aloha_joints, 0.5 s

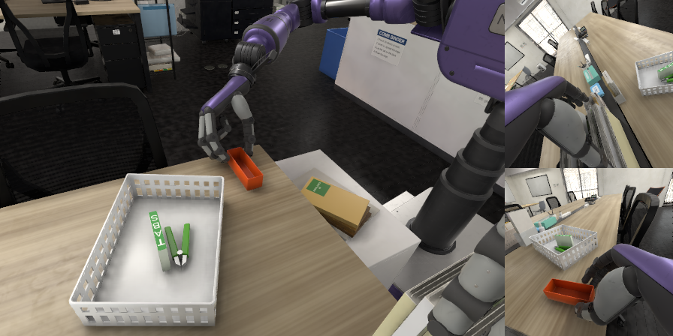R joints 54 72 -59 108 77 -30 53, 788 -403 40, 8 66 -75, 99 -12 0, 55, tips 27 38 218, 42 120 219, 11 120 219, -18 75 98, -39 73 90. L joints 96 32 -57 92 57 -99 48, 892 243 373, 0 0 -100, -100 0 0, 168, tips 26 19 216, 37 -182 218, 7 -183 219, -22 -184 213, -49 -181 180. Torso joints 313. Camera 1182 228 589, -46 -62 -63, -83 55 6
[1.680, 0.550, -1.002, 1.605, 1.001, -1.735, 0.840, 1.00, 0.026, 0.019, 0.216, 0.037, -0.182, 0.218, 0.007, -0.183, 0.219, -0.022, -0.184, 0.213, -0.049, -0.181, 0.180, 0.941, 1.264, -1.027, 1.887, 1.345, -0.519, 0.924, 0.33, 0.027, 0.038, 0.218, 0.042, 0.120, 0.219, 0.011, 0.120, 0.219, -0.018, 0.075, 0.098, -0.039, 0.073, 0.090, 0.313]

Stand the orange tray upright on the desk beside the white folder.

[1.679, 0.550, -1.002, 1.605, 1.001, -1.735, 0.840, 1.00, 0.026, 0.019, 0.216, 0.037, -0.182, 0.218, 0.007, -0.183, 0.219, -0.022, -0.184, 0.213, -0.049, -0.181, 0.180, 0.998, 1.327, -0.965, 1.905, 1.492, -0.612, 0.847, 0.56, 0.026, 0.021, 0.218, 0.042, 0.142, 0.219, 0.011, 0.142, 0.219, -0.018, 0.074, 0.111, -0.037, 0.069, 0.103, 0.313]
